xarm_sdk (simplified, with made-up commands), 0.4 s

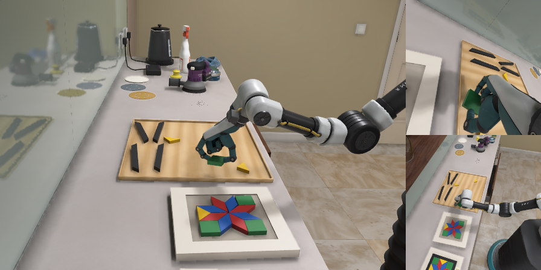R 577 -372 54, -10 9 -99, 72 -68 -13, 24, tips 17 20 107, 17 73 107, 6 45 63, -10 43 56, -22 42 51. Base. Camera 969 543 548, -32 -86 -38, -94 33 6
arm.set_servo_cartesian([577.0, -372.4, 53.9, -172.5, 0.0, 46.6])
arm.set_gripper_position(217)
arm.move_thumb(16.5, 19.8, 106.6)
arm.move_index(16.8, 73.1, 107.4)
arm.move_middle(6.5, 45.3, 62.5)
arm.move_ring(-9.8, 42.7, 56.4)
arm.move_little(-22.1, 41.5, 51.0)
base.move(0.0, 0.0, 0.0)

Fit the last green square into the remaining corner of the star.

arm.set_servo_cartesian([630.1, -293.7, 52.9, -170.4, 0.0, 64.5])
arm.set_gripper_position(81)
arm.move_thumb(16.8, 23.8, 105.6)
arm.move_index(17.5, 68.5, 106.3)
arm.move_middle(6.5, 44.6, 62.9)
arm.move_ring(-10.0, 42.1, 56.8)
arm.move_little(-21.6, 41.7, 51.4)
base.move(0.1, 0.2, 0.0)
